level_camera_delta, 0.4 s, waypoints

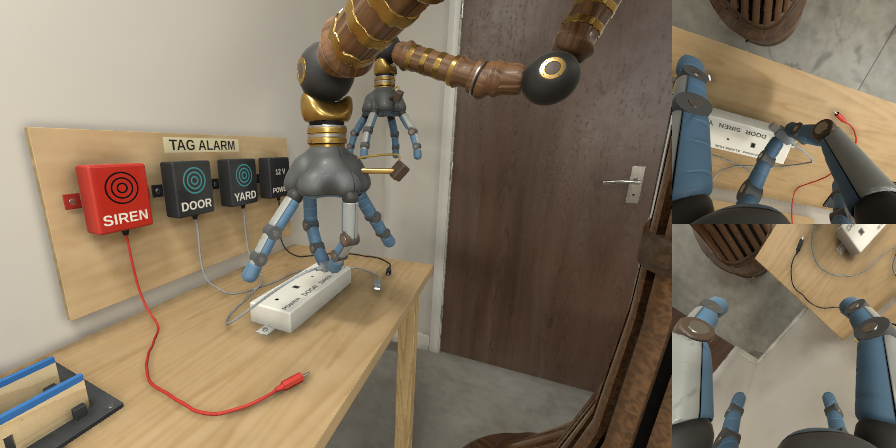R 135 11 972, -3 100 -1, -84 -2 54, 195, tips 0 -110 179, 109 0 179, 0 109 179, -109 0 179. L -14 174 496, -1 100 0, 57 0 -82, 12, tips 0 15 179, 135 0 167, 0 -16 179, -132 0 169. Base. Camera 302, 0 23 97, 100 1 0

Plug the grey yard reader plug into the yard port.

R500500500500500500500 L520487581500561499488t500496497i500500500m500506496r501500500 B499501500
